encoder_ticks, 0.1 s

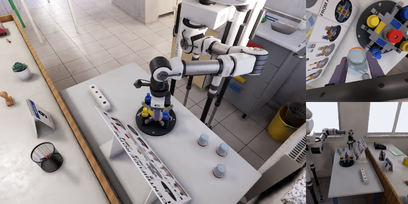R joints -76 104 81 113 74 92 17, 662 135 189, 0 1 -100, -81 -58 -1, 42. Torso joints 612. Base. Camera 1035 433 774, -51 -44 -74, -68 74 2
1182,3237,2972,3329,2886,3099,2237,42,612,0,0,2048

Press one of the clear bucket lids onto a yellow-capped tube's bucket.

1226,3247,2971,3375,2873,3081,2150,32,612,0,0,2048
